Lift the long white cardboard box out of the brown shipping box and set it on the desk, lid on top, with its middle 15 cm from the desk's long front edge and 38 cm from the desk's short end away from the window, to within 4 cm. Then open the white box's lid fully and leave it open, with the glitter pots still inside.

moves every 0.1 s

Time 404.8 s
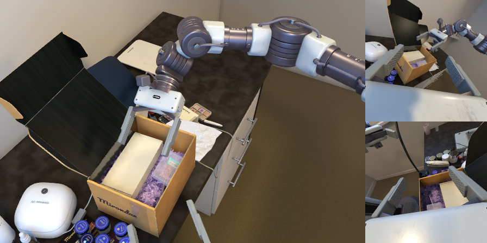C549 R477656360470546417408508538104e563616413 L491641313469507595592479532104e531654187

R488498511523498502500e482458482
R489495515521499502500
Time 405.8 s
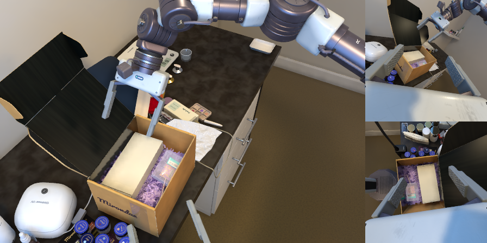C549 R468650373468580450407483533104e555589401 L491641313469507595592479532104e531654187

hold
hold
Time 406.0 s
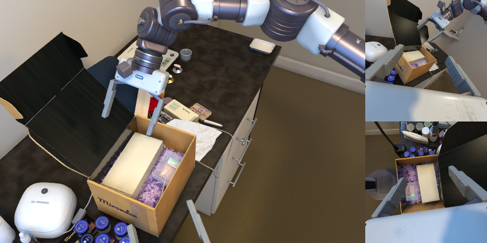C549 R468650374467581451407483533104e555589401 L491641313469507595592479532104e531654187

hold
hold
R504499500
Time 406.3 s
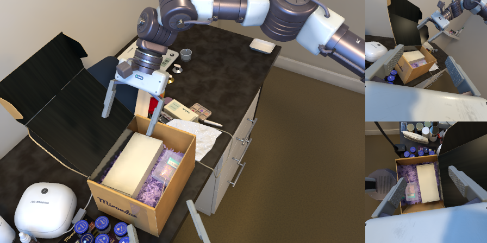C549 R468650374467581450407483533104e555589401 L491641313469507595592479532104e531654187

hold
hold
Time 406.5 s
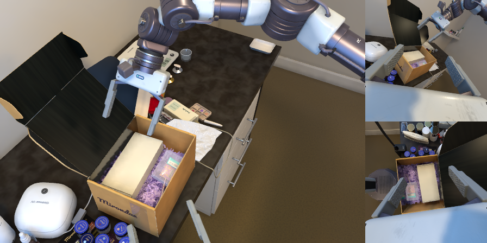C549 R468650374467581450407483533104e556589401 L491641313469507595592479532104e531654187

hold
R502502499
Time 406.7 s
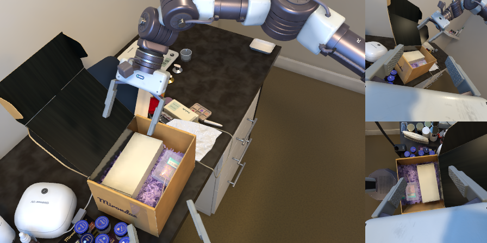C549 R468650374467581450407483533104e556589401 L491641313469507595592479532104e531654187

R502515499
R502530500
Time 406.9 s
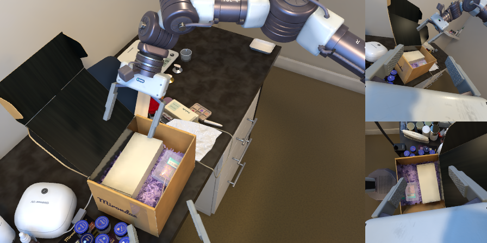C549 R468654373468581451407483533104e556591402 L491641313469507595592479532104e531654187

R502539501
R502541501
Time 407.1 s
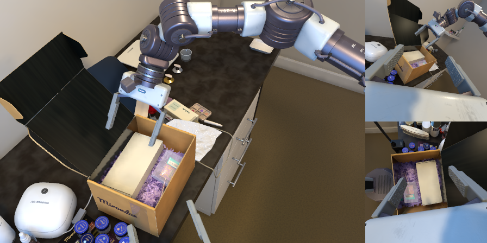C549 R468660373468581450407483533104e556596403 L491641313469507595592479532104e531654187

R502540500
R502537500
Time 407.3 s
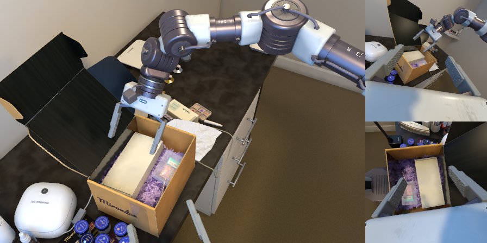C549 R468671373468581450407483533104e555601404 L491641313469507595592479532104e531654187

R502523500
hold
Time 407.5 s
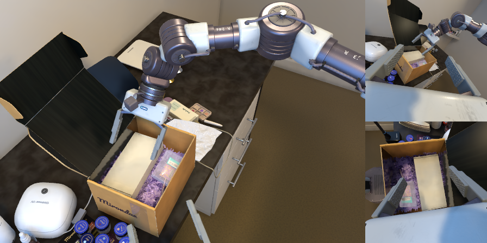C549 R468674373468581450407483533104e555604404 L491641313469507595592479532104e531654187

hold
hold
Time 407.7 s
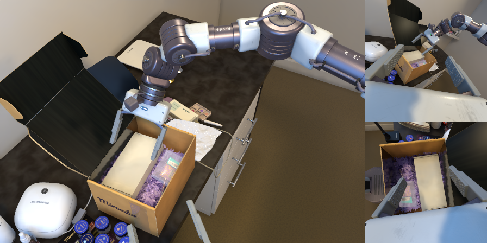C549 R468675373467580450407483533104e555605404 L491641313469507595592479532104e531654187

hold
hold
R501499501
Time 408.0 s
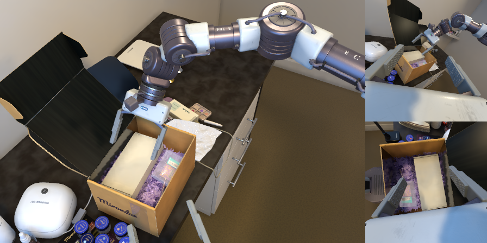C549 R468675374467581450407483533104e555605404 L491641313469507595592479532104e531654187

hold
hold
hold
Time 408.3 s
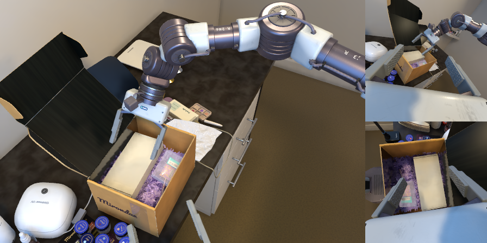C549 R468674374468581450407483533104e555604404 L491641313469507595592479532104e531654187

R498514497500501500495
R494529494500503500500
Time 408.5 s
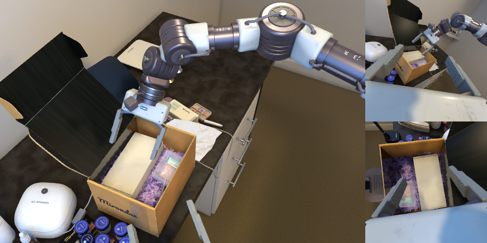C549 R468675374467580450407483533104e554605404 L491641313469507595592479532104e531654187

R492537493500503500500
R492532494500502500500
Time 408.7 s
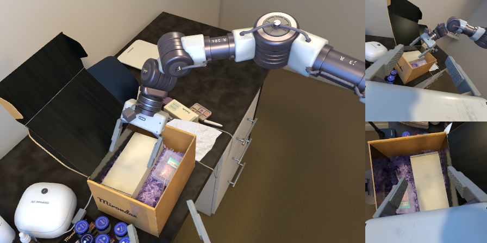C549 R466684372467581451408483535099e552611402 L491641313469507595592479532104e531654187

R495525497
R498520498500501501500
